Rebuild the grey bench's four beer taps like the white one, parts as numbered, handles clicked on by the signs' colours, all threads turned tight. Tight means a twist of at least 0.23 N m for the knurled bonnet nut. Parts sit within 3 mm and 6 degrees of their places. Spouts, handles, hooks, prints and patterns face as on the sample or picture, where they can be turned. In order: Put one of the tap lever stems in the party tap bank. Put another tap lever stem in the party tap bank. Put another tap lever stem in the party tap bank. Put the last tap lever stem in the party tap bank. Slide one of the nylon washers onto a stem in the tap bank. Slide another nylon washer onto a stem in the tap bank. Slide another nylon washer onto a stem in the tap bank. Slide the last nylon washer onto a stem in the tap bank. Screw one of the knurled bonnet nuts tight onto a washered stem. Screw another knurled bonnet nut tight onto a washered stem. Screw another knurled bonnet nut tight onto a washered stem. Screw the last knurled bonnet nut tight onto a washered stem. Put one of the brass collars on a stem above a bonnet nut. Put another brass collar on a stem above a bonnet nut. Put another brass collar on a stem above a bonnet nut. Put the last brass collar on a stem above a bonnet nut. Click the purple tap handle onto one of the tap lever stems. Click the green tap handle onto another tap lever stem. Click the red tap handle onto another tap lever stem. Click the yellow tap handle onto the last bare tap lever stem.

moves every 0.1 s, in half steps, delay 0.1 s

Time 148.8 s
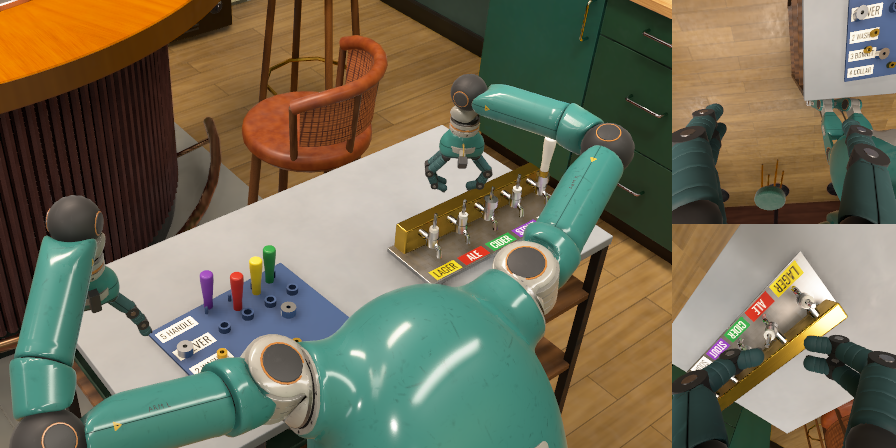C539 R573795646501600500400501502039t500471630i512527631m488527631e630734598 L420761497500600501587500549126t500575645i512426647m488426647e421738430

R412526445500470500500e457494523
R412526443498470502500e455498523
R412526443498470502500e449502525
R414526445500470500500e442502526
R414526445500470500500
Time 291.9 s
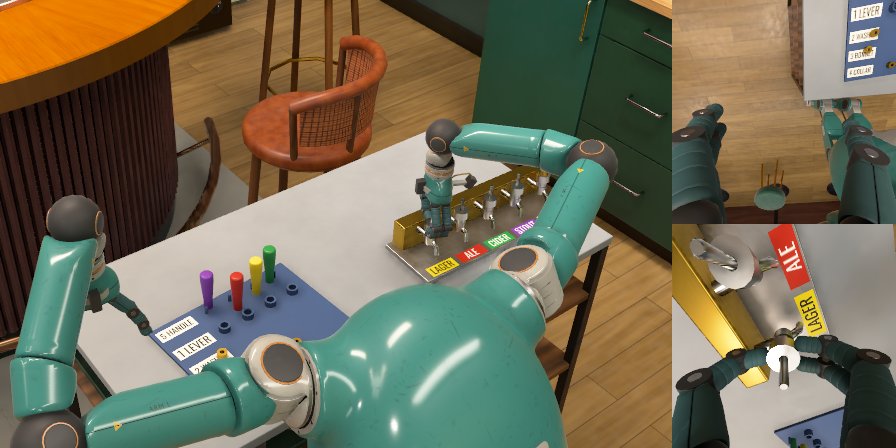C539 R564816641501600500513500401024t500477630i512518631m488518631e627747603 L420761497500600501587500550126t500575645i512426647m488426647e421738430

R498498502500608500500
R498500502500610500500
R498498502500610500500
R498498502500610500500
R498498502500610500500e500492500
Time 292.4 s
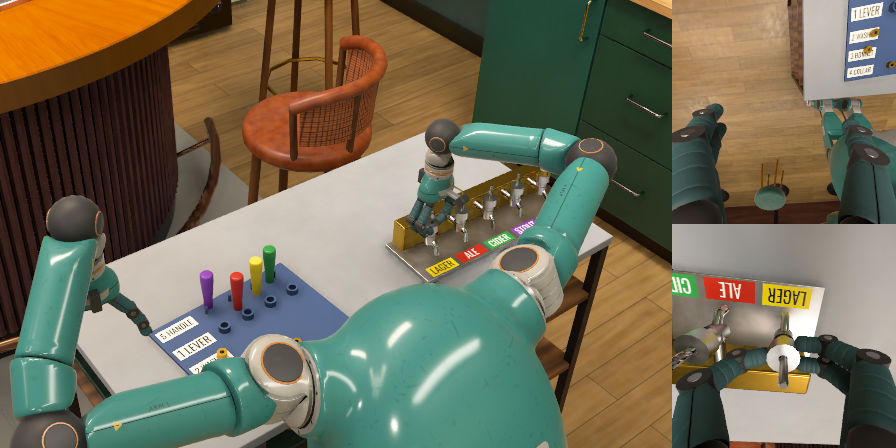C539 R563816641501600500422500438024t500477630i512518631m488518631e626746604 L420761497500600501587500549126t500575645i512426647m488426647e421738430

R500498502500606500500
R500498502500590500500
R500498502500570500500
R500498500500540500500
R500498500500514500500
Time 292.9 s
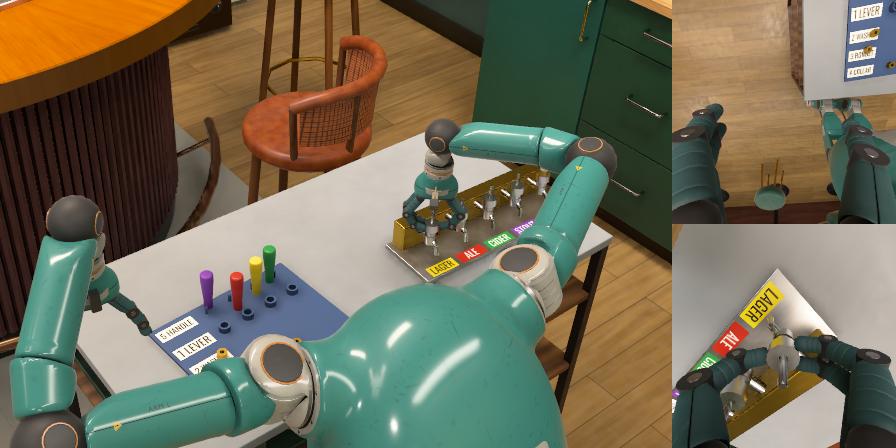C539 R563816641501600500401500516024t500477630i512518631m488518631e626745604 L420761497500600501587500550126t500575645i512426647m488426647e421738430

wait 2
Rt500503499i500497499m500497499
R500498500500498500500t500499500i500499500m500499500
Rt500498500i500502500m500502500
R500500500500496500500t500497500i500503500m500503500
R500502500500482500500t500497500i500505500m500504500
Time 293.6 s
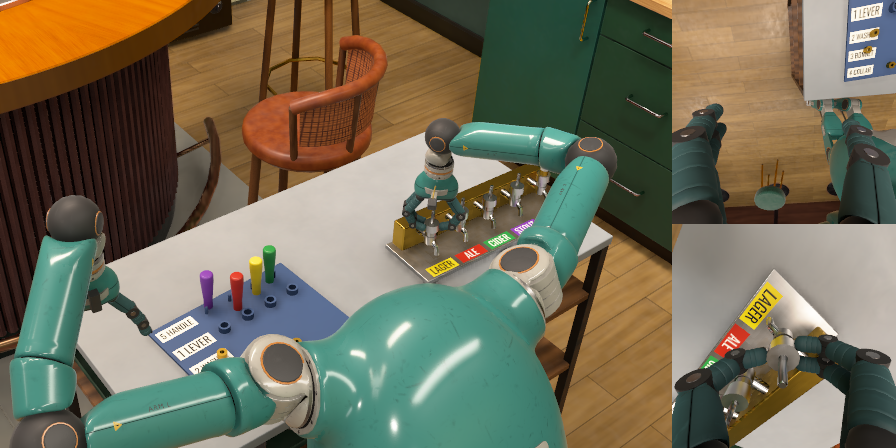C539 R563816641500600500401500517026t500475630i512518632m488519631e626745604 L420761497500600501587500549126t500575645i512426647m488426647e421738430

R500502500500464500500t500496500i500506500m500506500
R500502500500434500500t500499499i500505499
R500502500502406500500t500501499i500503499m500503499
R500500500502394500500e500496500
R500500500500392498500
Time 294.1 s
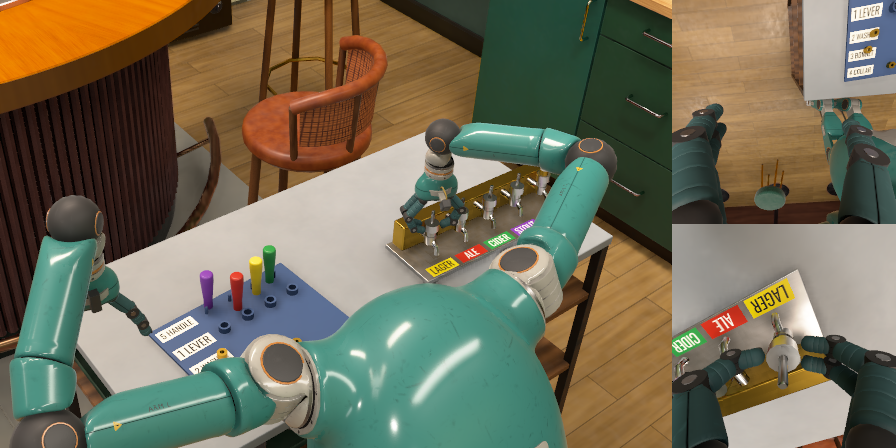C539 R563816641500600501409500459035t500473629i512525631m488525631e626746603 L420761497500600501587500549126t500575645i512426647m488426647e421738430

R500500500500392498500
R500502500500390500500
R500498500500390500500
R502500500500390500500
R500500500500390500500e500496500
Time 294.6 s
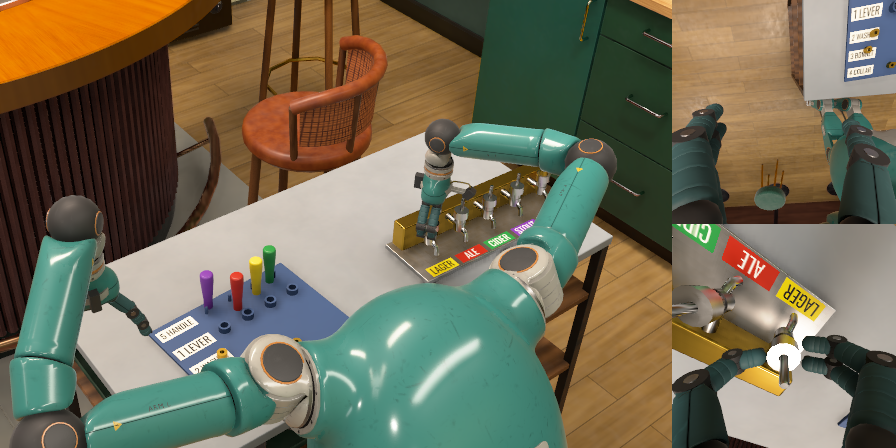C539 R563816641501600500488500401035t500474629i512525631m488525630e627747604 L420761497500600501587500549126t500575645i512426647m488426647e421738430

R500500500502392500500
R500498500502392500500
R500500500500390498500
R500500500500390500500
R500500500500390500500
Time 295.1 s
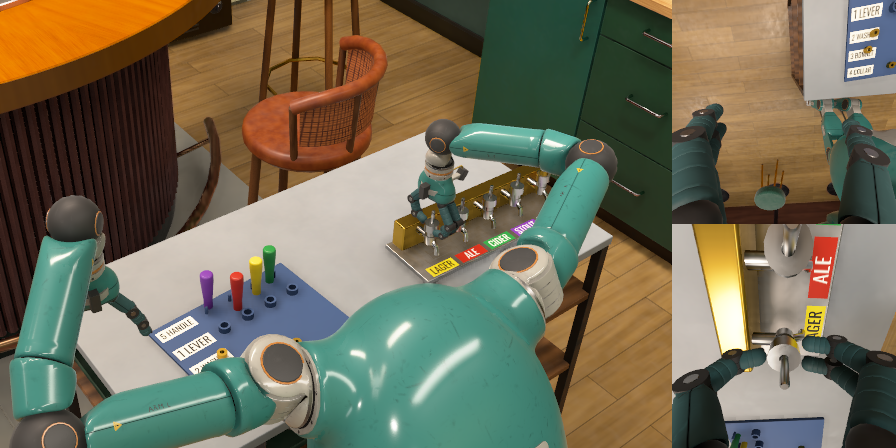C539 R563816641501600500579500439035t500474629i512525631m488525630e627747604 L420761497500600501587500550126t500575645i512426647m488426647e421738430

R500500500500392500500e500496500
R500500500500392500500
R500500500502392500500
R500500500502390500500
R500500500500390498500
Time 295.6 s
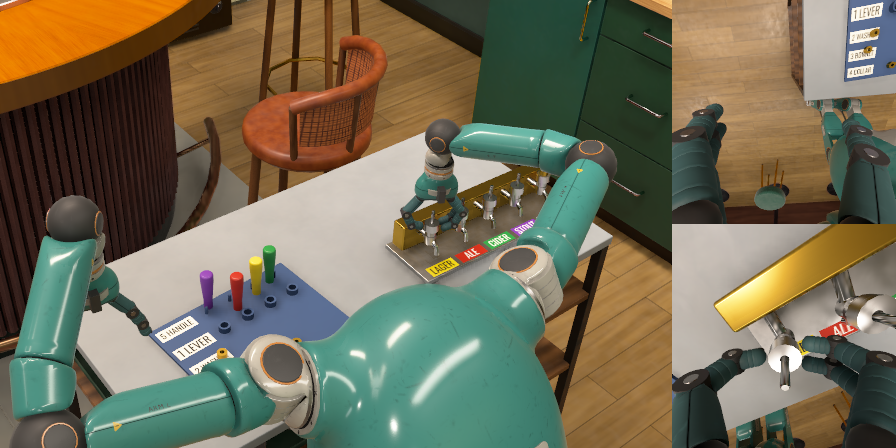C539 R563816641500600501593499536035t500474629i512525631m488525630e627747604 L420761497500600501587500549126t500575645i512426647m488426647e421738430

R500500500500392498500
R500500500500392500500e500498500
R500500500500390500500
R500500500500390500500
R500500500500392500500t500505500i500496500m500496500
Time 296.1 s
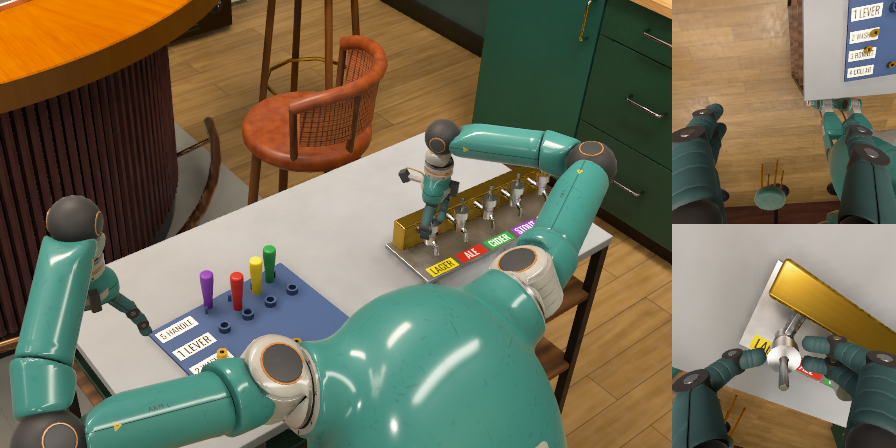C539 R563816641501600501527499596035t500474629i512525631m488525630e627748604 L420761497500600501587500549126t500575645i512426647m488426647e421738430

R500500500500392500500t500506500i500495500m500495500
R500500500500394500500i500495500e498494500
R500500500500408500500t500499500i500495500m500495500
R500498502500430500500i500495500m500495500
R500502502500462500500i500495500m500501500
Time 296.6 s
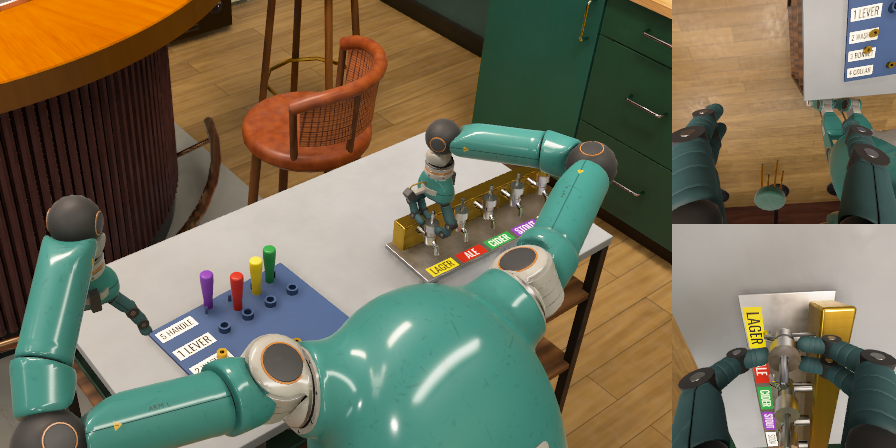C539 R563816641500600500436500577027t500477630i512520631m488521631e627747604 L420760497500600501587499549126t500575645i512426647m488426647e421737430

Rt500501499i500500499m500500499
Rt500504498i500499499m500499499
Rt500505498m500497499
R500500500500514500500t500503499i500499499m500498500
R500500500500534500500
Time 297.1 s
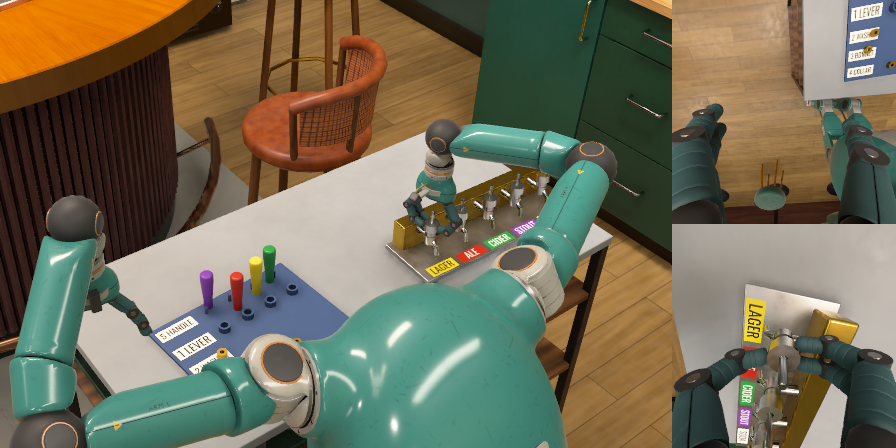C539 R563816641500600500425500566025t500477629i512519630m488519630e627748604 L420761497500600501587500549126t500575645i512426647m488426647e421738430

R500500500500566500500i500498499m500498499
R500500500500594500500t500503499
R500500500500608500500t500504499i500496499m500496499
R500500500500610500500
R500500500500610500500t500504499e500496500
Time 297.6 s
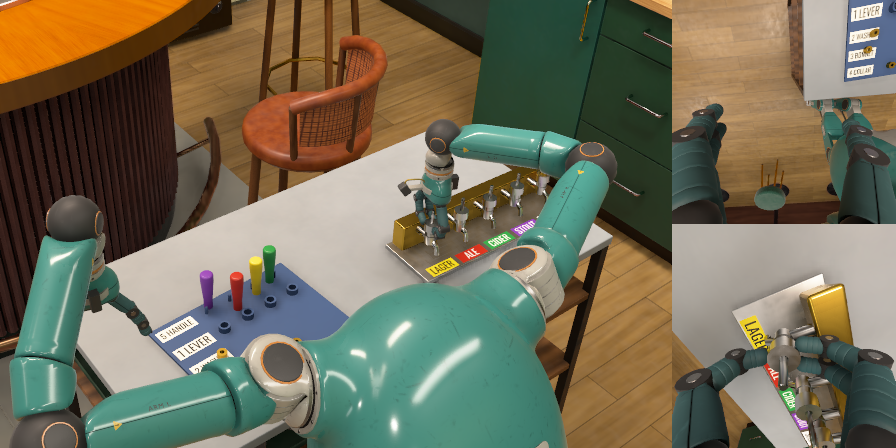C539 R563816641501600501492499600025t500477629i512519630m488519630e627748604 L420761497500600501587500549126t500575645i512426647m488426647e421738430

R500500500500610500500t500505498
R498500498500610500500
R498500500500610502500i500495498m500496498
R500500500500608502500m500495498e498492500
R500500500498608502500
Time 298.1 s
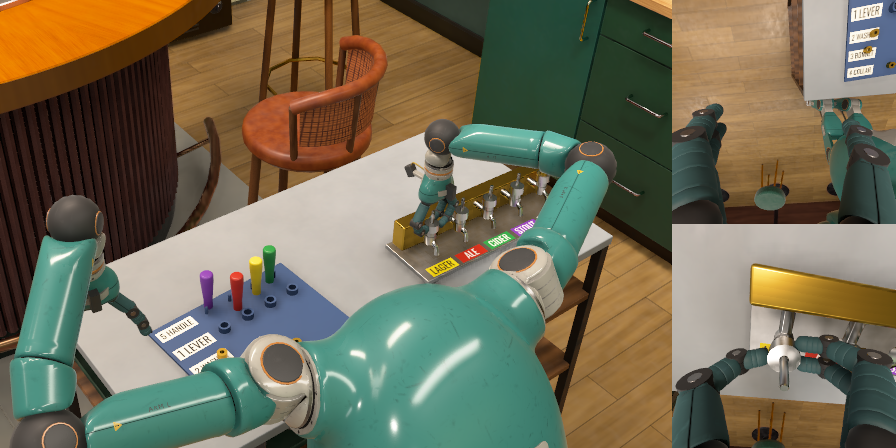C539 R563816641501600501581499558025t500477629i512519631m488519630e627747604 L420761497500600501587500549126t500575645i512426647m488426647e421738430

R498500500498610500500
R498500498500610500500
R498500498500610500500
R498500500500610502500
R498500500500610500500e498490500
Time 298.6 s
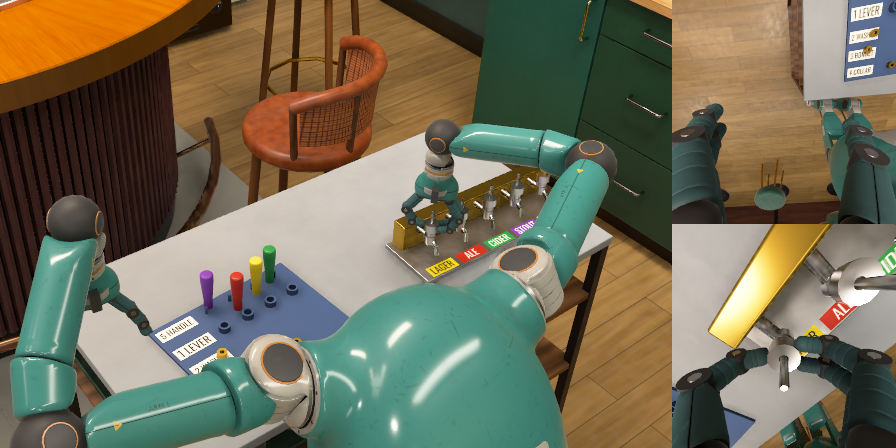C539 R564816641501600500595499470025t500477629i512519631m488519630e627747604 L420761497500600501587500549126t500575645i512426647m488426647e421738430

R498500500500610500500
R498498500500610500500
R498498500500608502500
R498500500500610502500
R498500500500610500500
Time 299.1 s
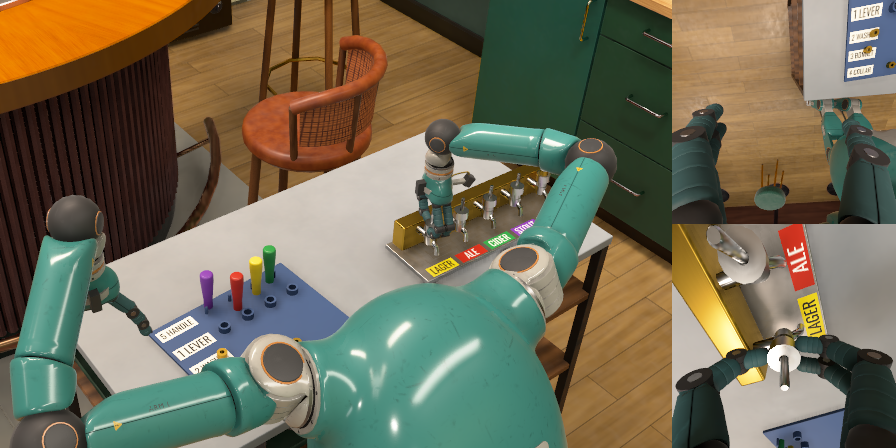C539 R564816641500600500513500401025t500477629i512519631m488519630e627746603 L420761497500600501587500549126t500575645i512426647m488426647e421738430

R498498500500610500500
R498498500500610500500
R498498500500610500500e500492500
R498498500500610500500
R498498500500608500500
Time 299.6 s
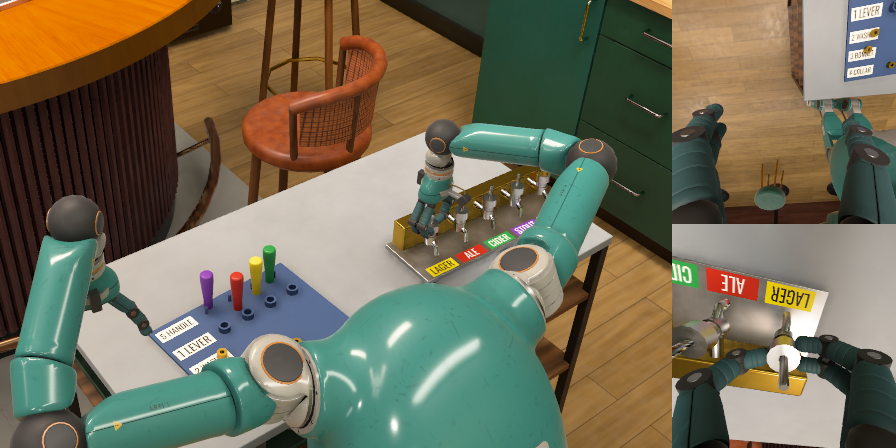C539 R563816641501600500421501438024t500477629i512518631m488518630e626745604 L420761497500600500587500550126t500575645i512426647m488426647e421738430

R500498500500606500500
R500498500500592500500
R500498500500572500500
R500498500500540500500
hold
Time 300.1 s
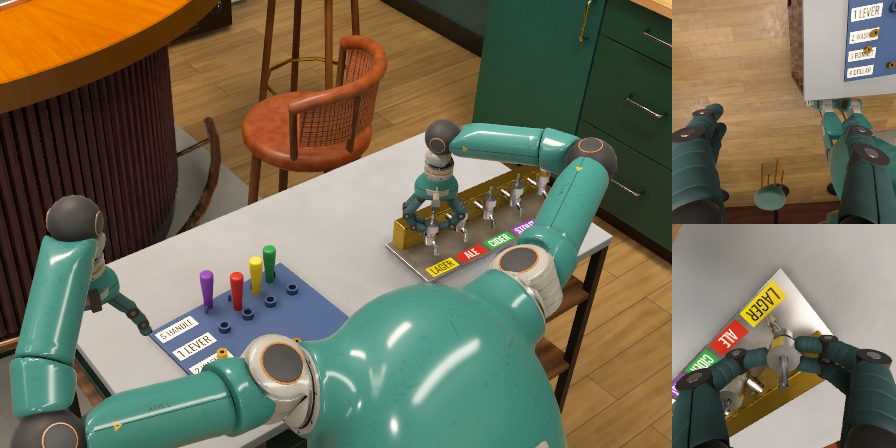C539 R563816641501600500401500512025t500477630i512518631m488519631e626746604 L420761497500600501587500550126t500575645i512426647m488426647e421738430

hold
Rt500504499i500497498m500496498
R500498500500498500500t500501499i500499499m500499499
Rt500499500i500501500m500501500
R500500500500496500500t500498500i500502500m500502500
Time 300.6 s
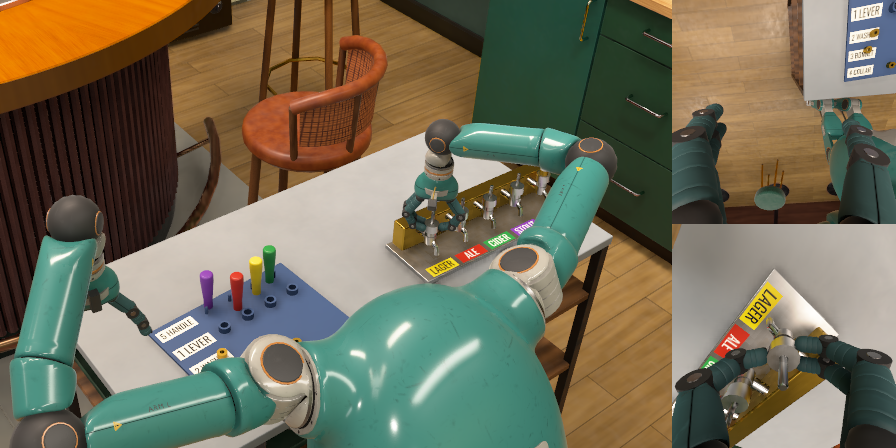C539 R563816641500600500401500516026t500476630i512519631m488519631e626746604 L420761497500600501587500549126t500575645i512426647m488426647e421738430

R500500500500484500500t500497500i500504500m500503500
R500500500500466500500t500496500i500505500m500504500e500494500
R500502500500434500500m500504500
R500502500500404500500t500500499i500503500m500503500
R500502500500392498500t500501500
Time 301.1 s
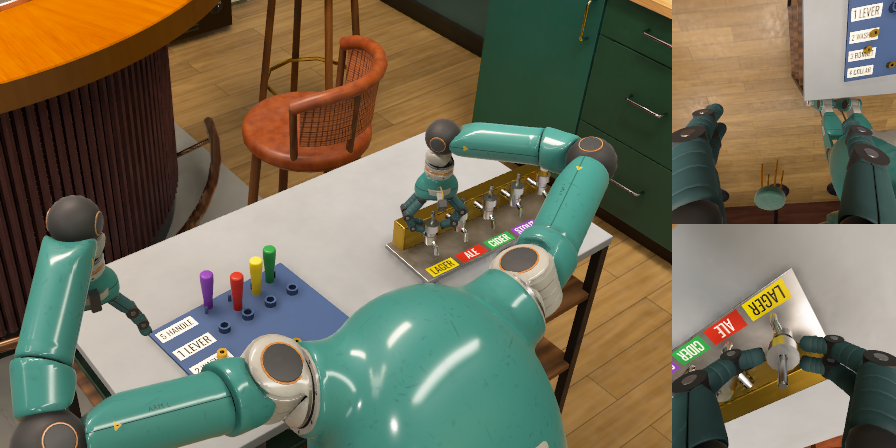C539 R563816641500600500405500468035t500472630i512524631m488524631e626745603 L420761497500600501587499549126t500575645i512426647m488426647e421738430

R500500500502390498500
R500500500502388500500t500501500e500498500
R500500500500390500500
R500498500500390500500
R500500500500388500500
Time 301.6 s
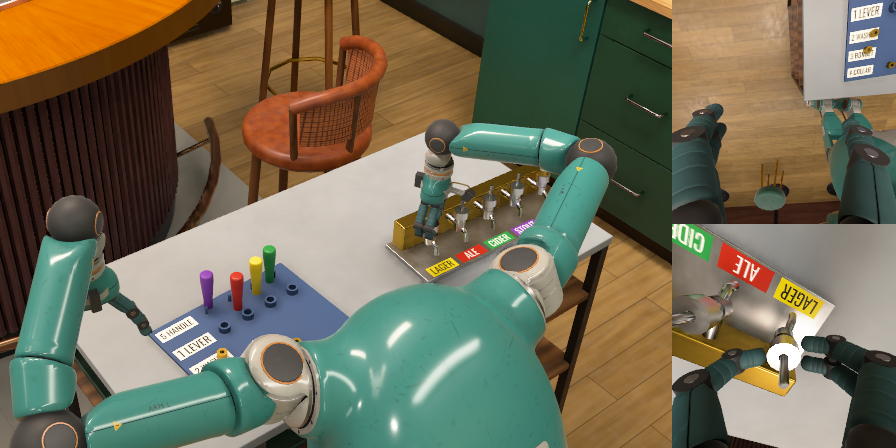C539 R563816641500600501469501405034t500474629i512525631m488525631e626746604 L420761497500600501587499549126t500575645i512426647m488426647e421738430

R500500500500388498500
R500500500500390498500e500496500
R500500500500390500500
R500498500500390500500t500504500i500495500m500496500
R502502500500388500500t500505500m500495500
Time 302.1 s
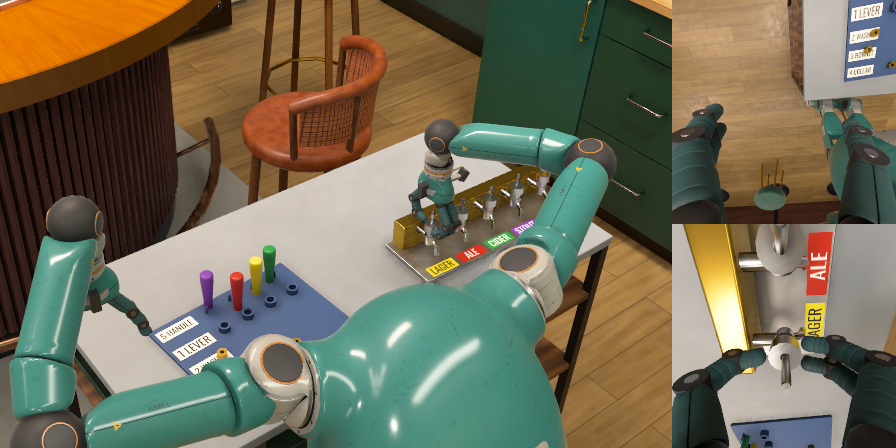C539 R563816641501600500574500433033t500474629i512524631m488524631e626746604 L420761496500600501587500549126t500575645i512426647m488426647e421738430

R500500500500392500500i500495500m500495500
R500500500500408500500t500503500i500495500m500495500
R500500500500430500500t500498500i500499500m500499500
R500500500502460500500t500500499i500498499m500499499
Rt500503498i500497498m500498498
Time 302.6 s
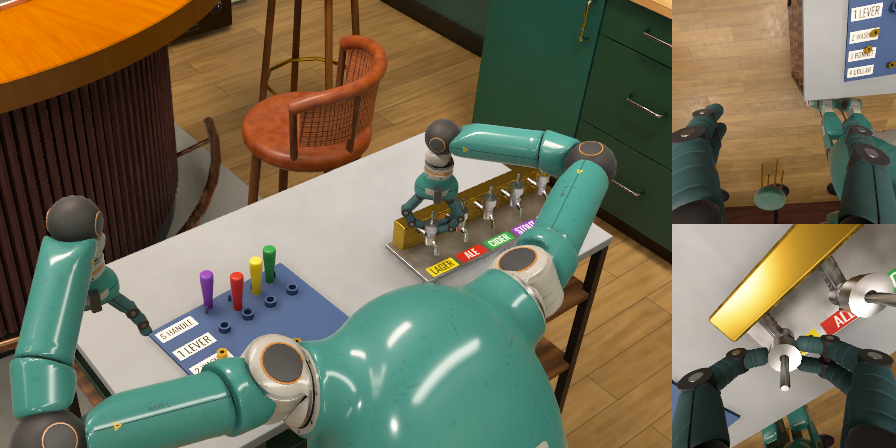C539 R563816641501600501600499501027t500476630i512520631m488520631e627748604 L420761497500600501587500549126t500575645i512426647m488426647e421738430

Rt500505498i500496498m500496498
R498500500500502500500t500504498i500496498
R500498500500516500500t500505499i500494498m500495499
R500498500498534500500e498492500
R498498500498558500500t500504498m500495498
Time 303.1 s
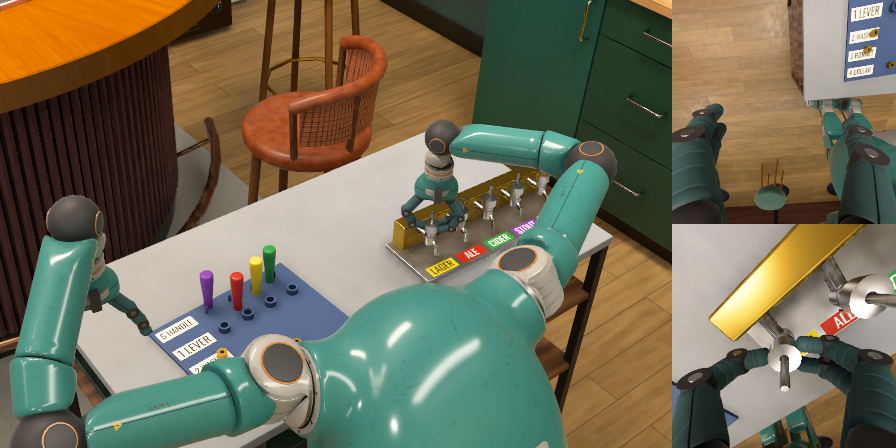C539 R563816641501600500599499489024t500478629i512519631m488519631e627747604 L420761497500600501587500549126t500575645i512426647m488426647e421738430

R498500500500578500500i500495498
R498500498500576500500
R498500496500560502500
R496500494500534502500
R494500492500512500500
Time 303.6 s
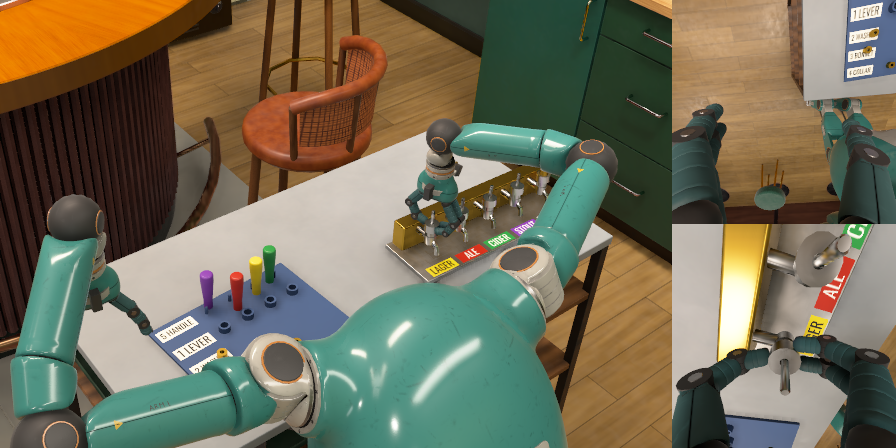C539 R564817642500600501578500438024t500478629i512517630m488521631e627747603 L420761497500600500587500549126t500575645i512426647m488426647e421738430

hold
hold
R494500494498542500500t500506497m500491496
R494500494498584502500t500512495i500492496m500486494
R492498493500600502500t500518490i500488493m500481490e500496500
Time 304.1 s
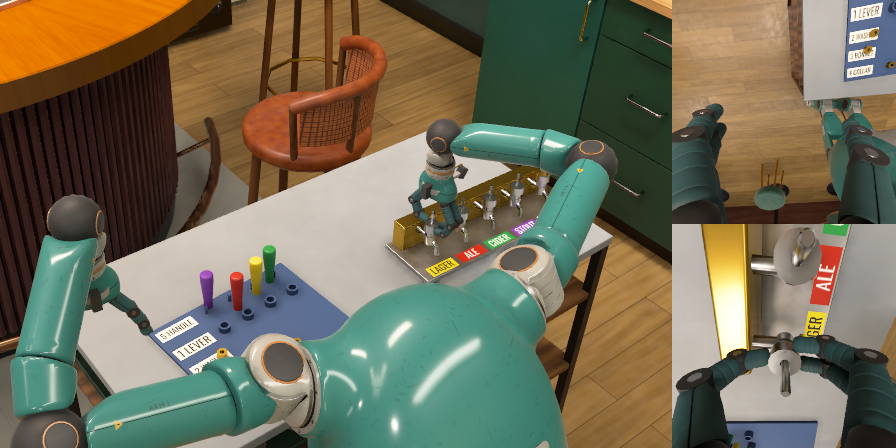C539 R565817642501600500555500416022t500479628i512515630m488521631e627747603 L420761497500600500587500549126t500575645i512426647m488426647e421738430

R490498493500602502500m500480490e498492500
R486496493500604502500t500519490i500490495m500478489e494494502
R484496495500596502500m500477489
R484496497500560500500i500493495m500477488
R486496499500522500500t500518488i500497497m500476487
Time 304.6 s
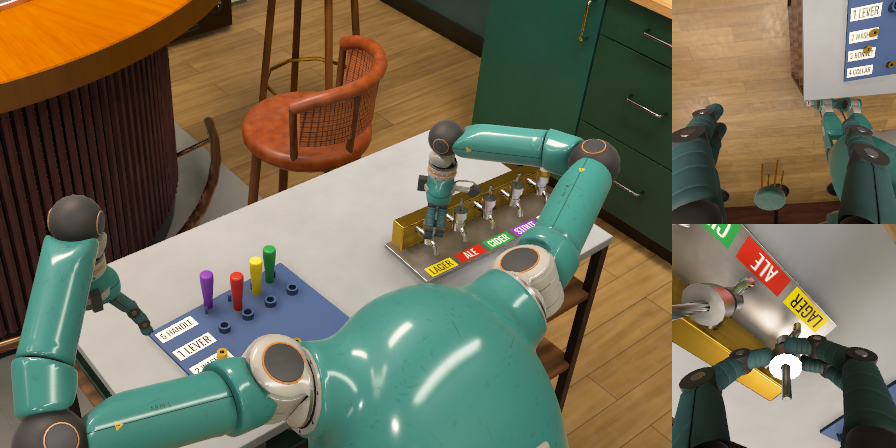C539 R565817641501600501476501403017t500481629i512507628m488522631e627746603 L420760496500600501587500549126t500575645i512426647m488426647e421738430

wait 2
Ri500499499
hold
Rt500514492m500481491
Rt500505498i500499500m500493498
Rt500499500i500501500m500501500
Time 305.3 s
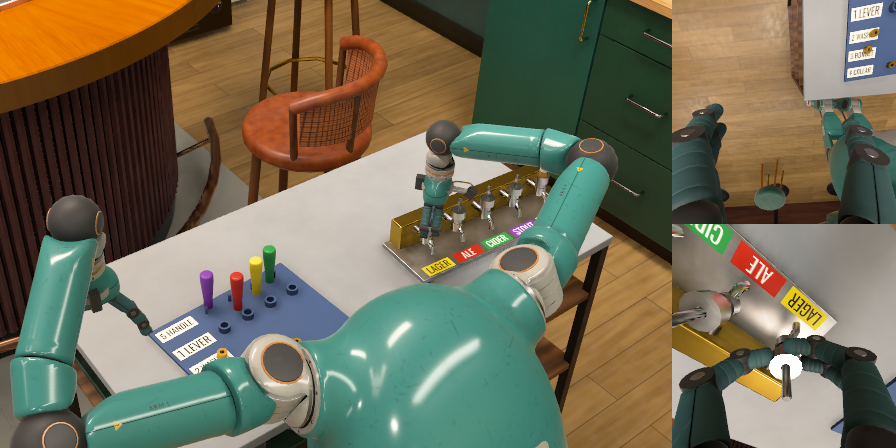C539 R564817642501600501475501403017t500481630i512507628m488522632e627746603 L420761497500600501587500550126t500575645i512426647m488426647e421738430

Rt500498500i500502500m500502500
Rt500497500i500504500m500503500
Rt500496499i500505500m500504500
Rt500493500i500517501m500506499
Rt500495500i500519502m500503499
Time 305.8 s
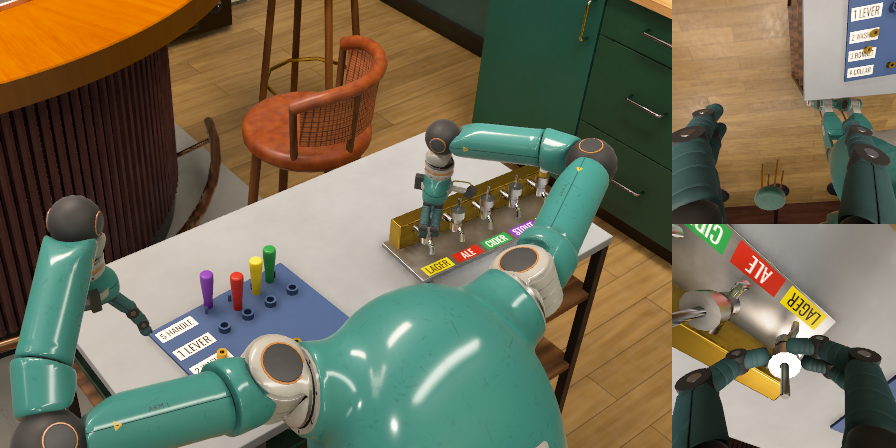C539 R563816641501600501474501403028t500475630i512514629m488526632e626746604 L420761497500600501587500549126t500575645i512426647m488426647e421738430

Rt500498500m500499499
Ri500505501
Rt500501500i500499501
Rt500501500
hold
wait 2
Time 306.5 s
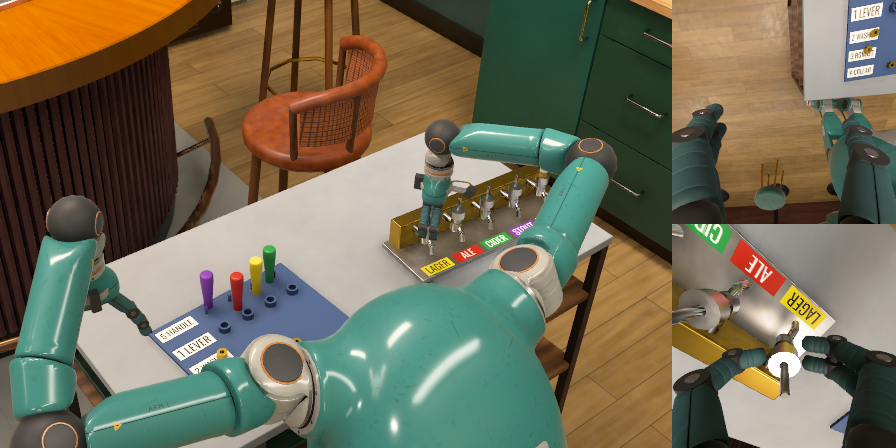C539 R563816641501600501474501403035t500474630i512525631m488526631e626746604 L420761497500600501587500549126t500575645i512426647m488426647e421738430

hold
R500502500
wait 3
R492500503500486500500
R486500503500466500500
R488500503500438500500
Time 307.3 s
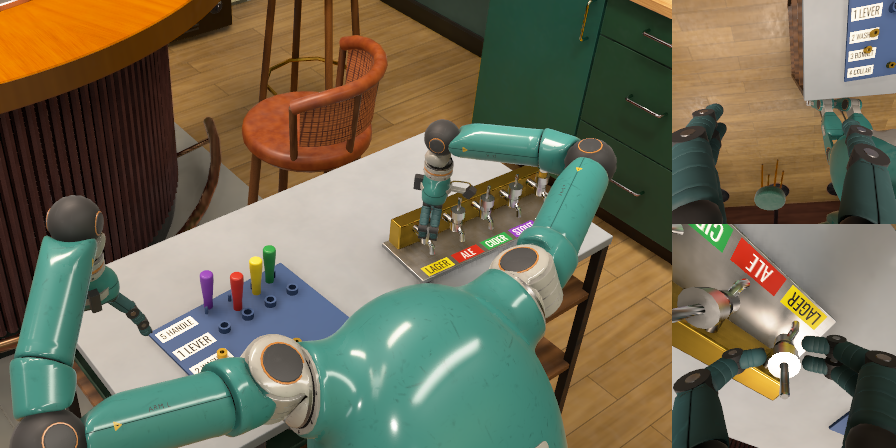C539 R562817642501600501482501402035t500474630i512525631m488526631e625746604 L420761497500600501587500549126t500575645i512426647m488426647e421738430

R496500500500416500500
R500500500500406500500
R500500500500404500500e500498500
R500500500500402500500
R500500500500406500500
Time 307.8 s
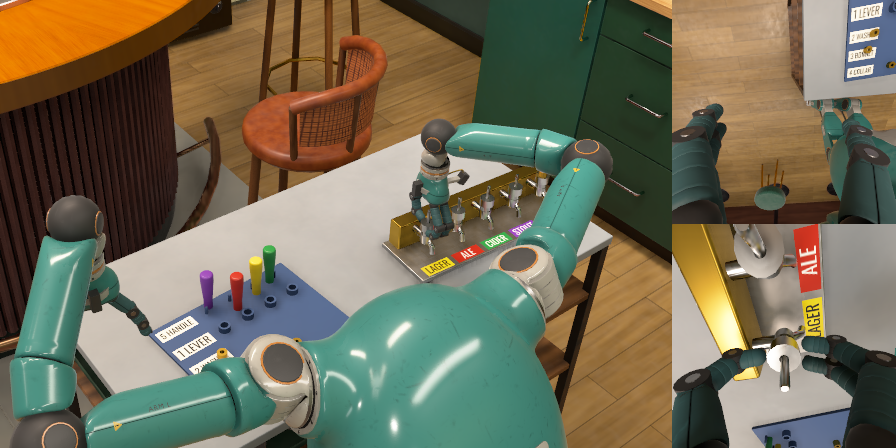C539 R561817642500600500551500414035t500474630i512525631m488526631e625747605 L420761497500600501587500549126t500575645i512426647m488426647e421738430

R502500500500420500500
R500500500502440500500
R500500500502466500500
hold
hold
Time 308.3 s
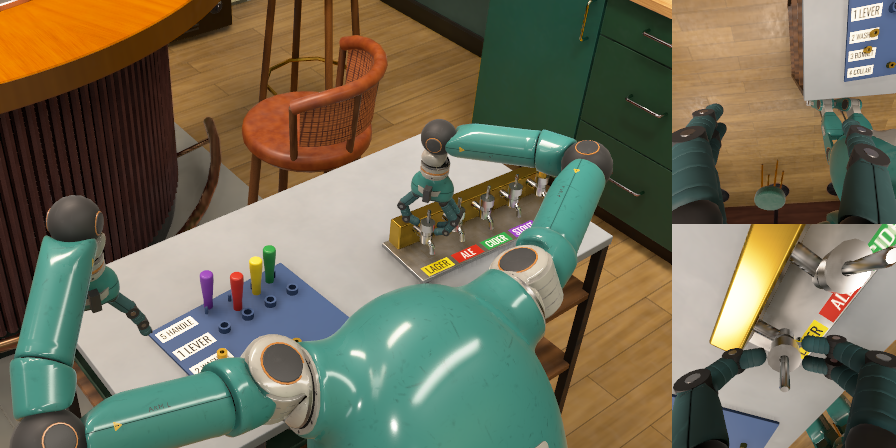C539 R561817642500600501593500462035t500474630i512525631m488526631e625748605 L420761497500600501587500549126t500575645i512426647m488426647e421738430

Rt500503500i500496500m500495500
Rt500504500i500495500
R500500498i500495500m500495500
Rt500503500i500495500m500495500
Rt500498500i500495500m500495500
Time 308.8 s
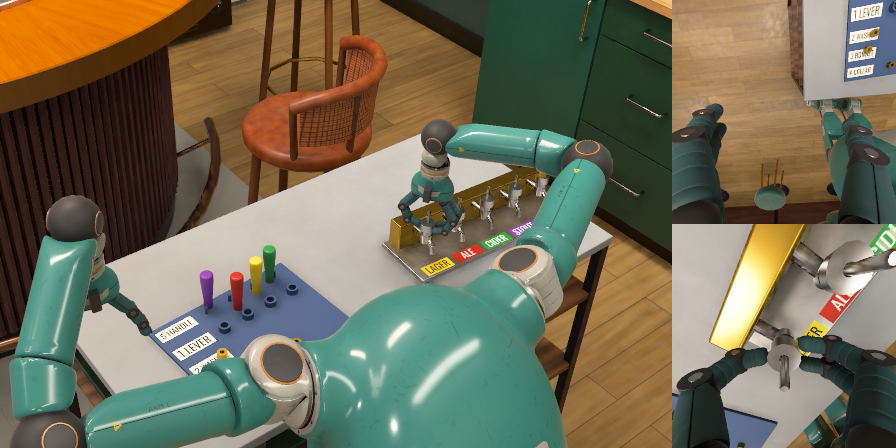C539 R561817642500600501593500463027t500477630i512520631m488521631e625748605 L420761497500600501587500549126t500575645i512426647m488426647e421738430

Ri500500499m500495500
Rt500500499i500499499m500499499
Rt500509496i500494497m500495497
Rt500515493i500489495m500490494
Rt500514493i500488494m500489494
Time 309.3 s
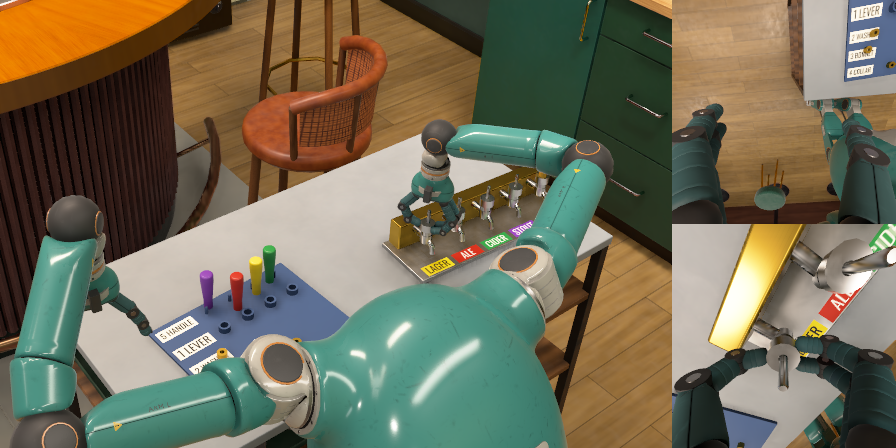C539 R561817642500600501593500462024t500477629i512519630m488518631e625748604 L420761497500600501587500549126t500575645i512426647m488426647e421738430

Rt500514493i500487494m500488494
Rt500514493i500486494m500487494
Rt500516492i500485493m500485493
Rt500518490i500483491m500484491
Rt500519489m500483491
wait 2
R498500500500512500500
R498500500500524500500
R498500500500536500500t500517491i500484492m500484492
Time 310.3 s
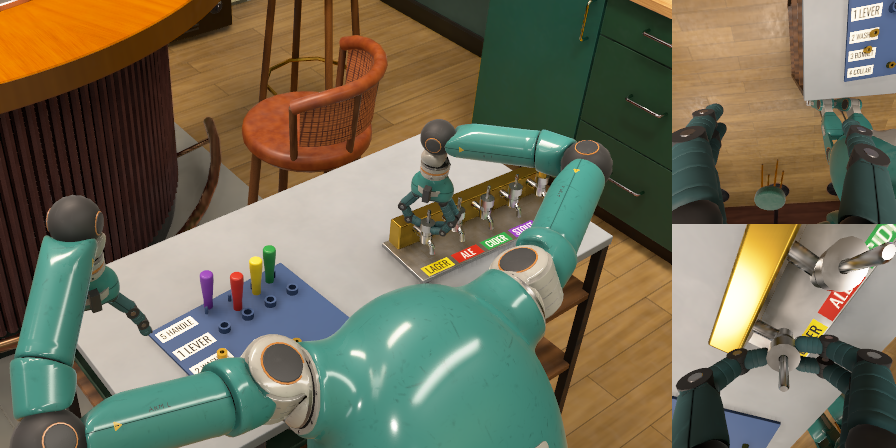C539 R561817642501600500590499457023t500478629i512518631m488518631e625748605 L420761497500600501587500549126t500575645i512426647m488426647e421738430

R498500500500546502500t500519489i500483491m500483490
R498500498500550502500e502492498
R496500496500552502500m500482490
R496500494500552502500i500485491m500481490
R494500494500548502500
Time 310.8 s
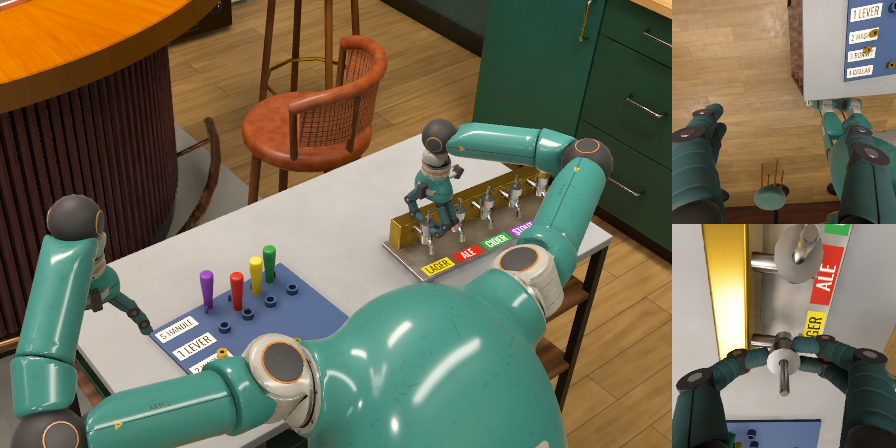C539 R562817642501600501565500424022t500478630i512515630m488519631e625747605 L420761497500600501587500549126t500575645i512426647m488426647e421738430

R492498495500530500500i500488493
R490498493500512500500
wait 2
Rt500510495i500495497m500489496
Rt500499500i500499500m500499500
Rt500498500i500502500m500501500
Rt500497500i500503500m500502500
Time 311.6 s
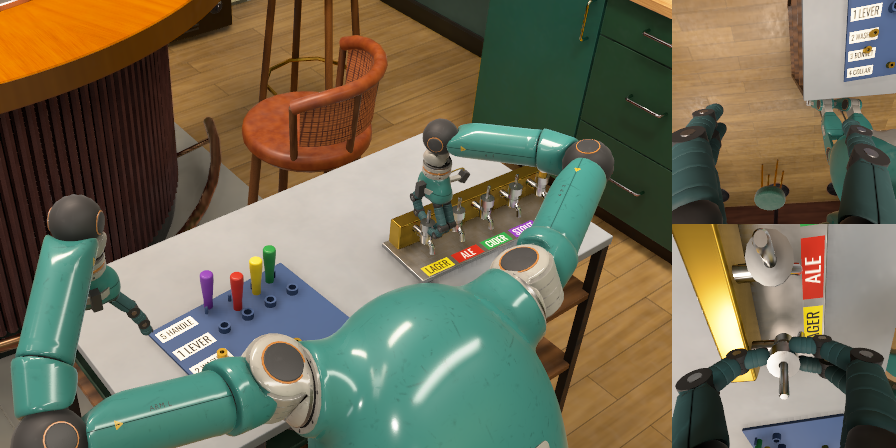C539 R563817642501600501551500414024t500476630i512513630m488521632e625747604 L420760497500600501587500549126t500575645i512426647m488426647e421738430

Rt500497500i500505500m500503500
Rt500495501i500511500m500506500
Rt500496500i500512500m500504500
Rt500500499i500513500m500502499
Rt500502499i500505500
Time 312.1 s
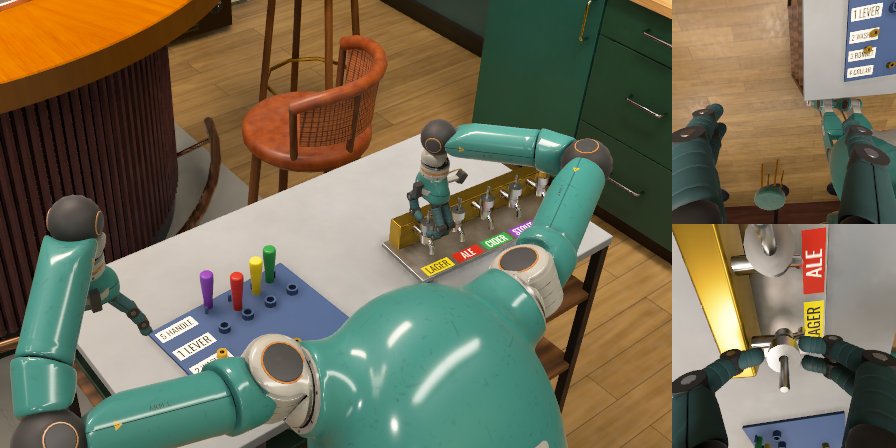C539 R561817642501600501551500414037t500472630i512526630m488526631e625747605 L420761496500600501587499550126t500575645i512426647m488426647e421738430

Ri500500501
Ri500498500
Ri500498500
hold
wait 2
R500482500
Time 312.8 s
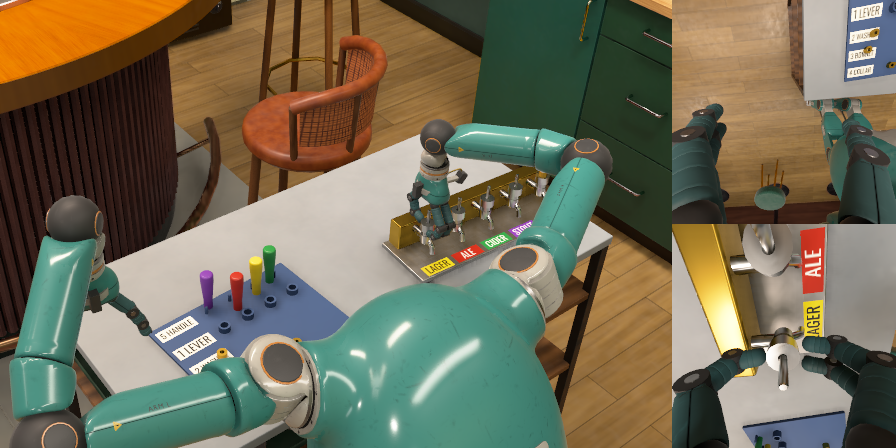C539 R561817642501600501550500414035t500474629i512525631m488525631e625747605 L420761497500600501587500549126t500575645i512426647m488426647e421738430

R500462500t500503500i500496500m500496500
R500444500t500503499i500497499m500497499
R498440498t500502500i500497500m500497500
R485458483t500503499i500497499m500497499
R468484466t500508497i500493498m500493498
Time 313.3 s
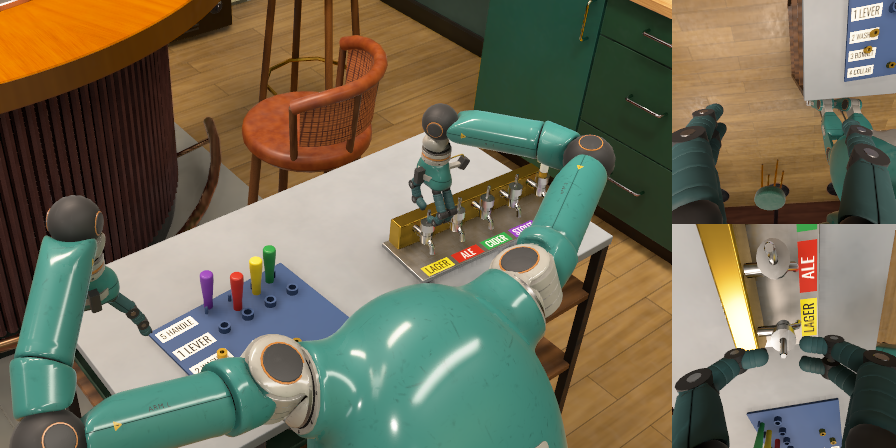C539 R561806641501600501550500414030t500476629i512523630m488523630e625744604 L420761497500600501587500549126t500575645i512426647m488426647e421738430

R449506447t500501500i500499500m500499500
R436518432i500501501m500502501e469502516
R429526426t500496502e461502518
R427526424i500502501m500502501
R427526424
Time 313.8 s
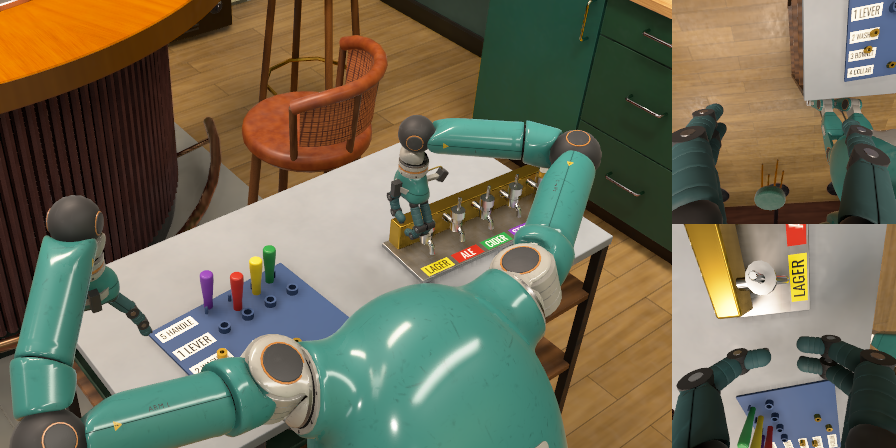C539 R545808625501600501550500414027t500478629i512521630m488521630e615744609 L420761497500600501587500549126t500575645i512426647m488426647e421738430

R429526424
R429526424
R429526424
R429526424
R429526424e414516509
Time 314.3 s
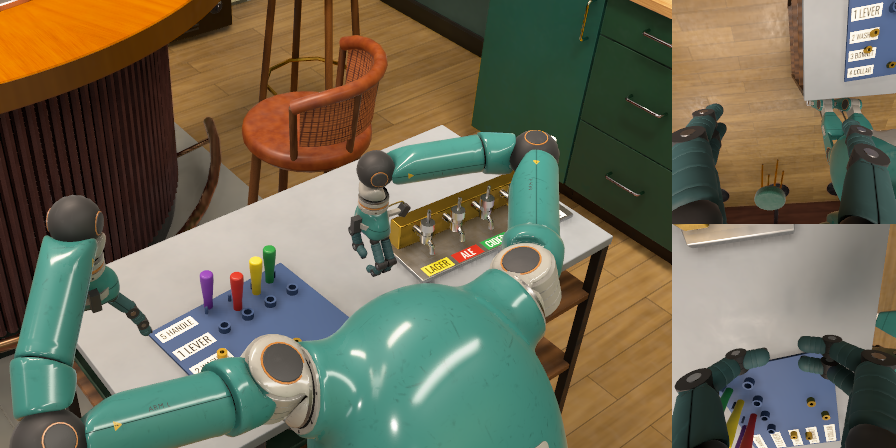C539 R524815604501600501550501414028t500477629i512521631m488522631e595750614 L420761497500600501587500549126t500575645i512426647m488426647e421738430

R429526424e410514504
R427526426e408518498
R427526424e405522492
R429524426e407520486
R438522432
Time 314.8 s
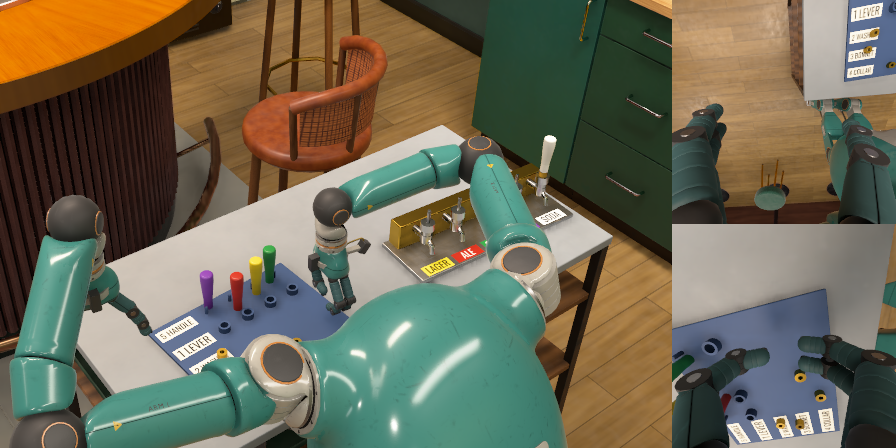C539 R504822583501600501550501414028t500477629i512521631m488522631e569755613 L420761497500600500587500549126t500575645i512426647m488426647e421738430

R446518443
R459514458
R474510474
R487506487
hold
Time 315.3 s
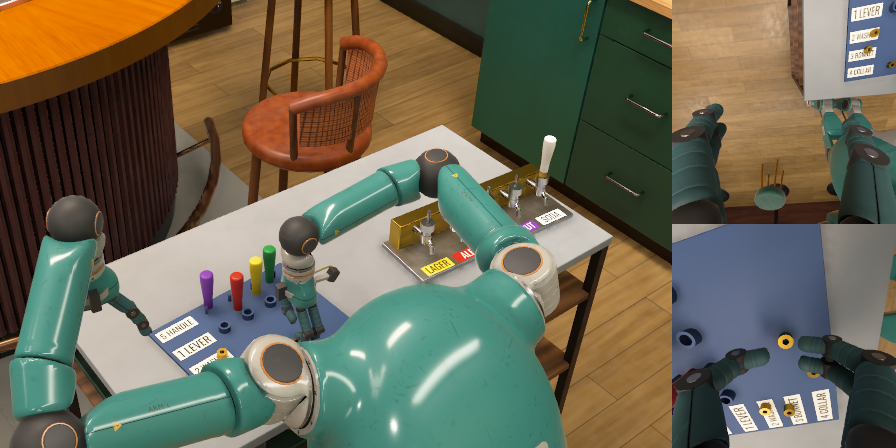C539 R493826572501600501550501414028t500477629i512521631m488522631e556758609 L420761497500600501587500549126t500575645i512426647m488426647e421738430

hold
hold
R502508500
R502516500500500502500
R502526500
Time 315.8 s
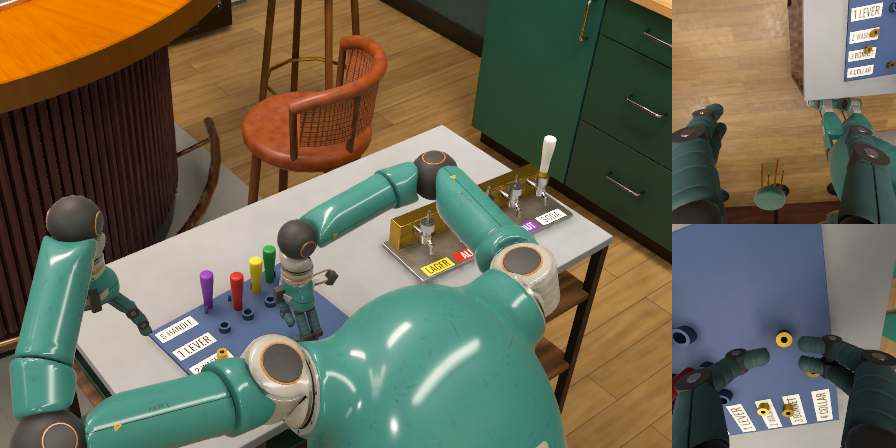C539 R493828571500600501550501414028t500477629i512521631m488522631e556759609 L420761497500600501587499549126t500575645i512426647m488426647e421738430

R504530502
R502530500
R500526500t500505500i500496500m500496500
R500518500t500506500i500495500m500495500
R500508500i500495500m500495500
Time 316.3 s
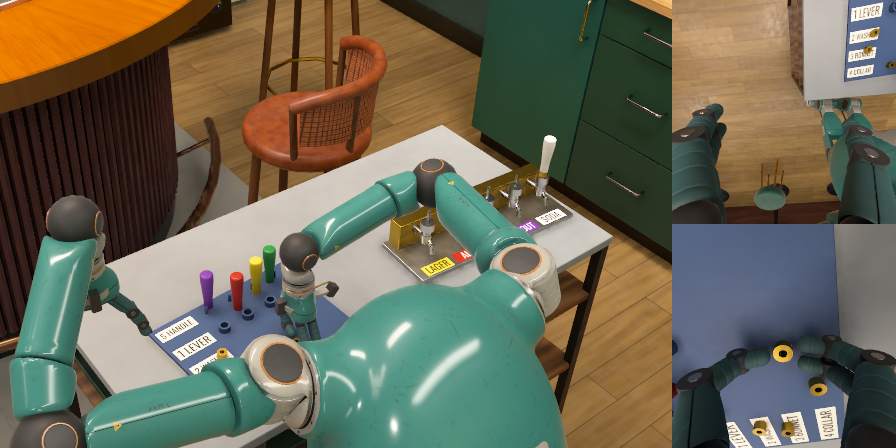C539 R493835571500600501550501414024t500479629i512520631m488520631e556763609 L420761497500600501587500549126t500575645i512426647m488426647e421738430

R500504500t500503500i500495500m500495500
Rt500502500i500495500m500495500
Rt500502500i500495500m500495500
Rt500498500i500495500m500499500
Rt500499500i500499500m500499500
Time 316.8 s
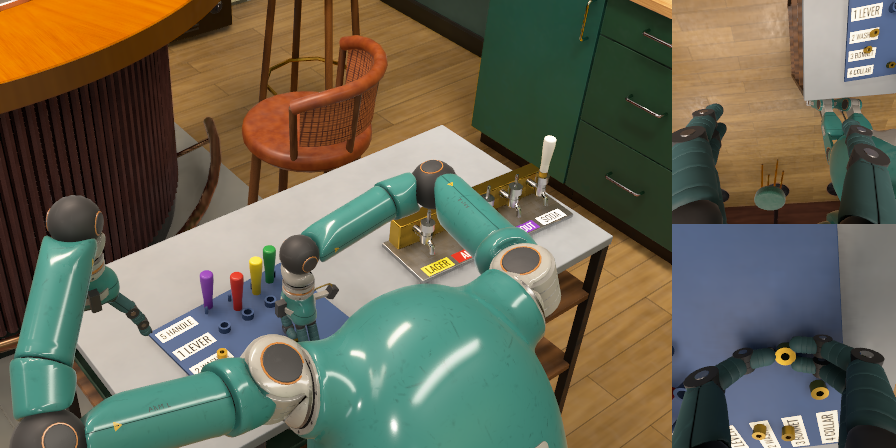C539 R493836571500600501550501414014t500483630i512513631m488514631e556764609 L420761497500600501587500549126t500575645i512426647m488426647e421738430

Rt500502499i500499499m500498499
Rt500504498i500499498m500497498
Rt500502499i500499499m500498499
R500498500t500502499m500497498
R500488500t500502499i500499499
